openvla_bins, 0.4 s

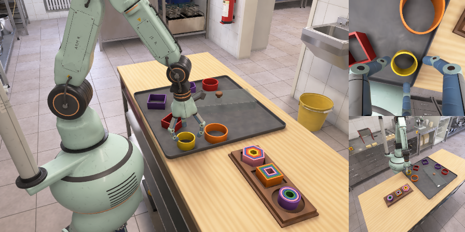R 44 58 1047, 12 82 57, 14 55 -82, 77, tips 0 -47 147, 40 23 146, -41 23 146. Base. Camera 705, -1 -83 -56

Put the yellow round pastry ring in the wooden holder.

127 135 137 128 128 128 140 128 128 128 128 128 128 128 128 128 128 128 128
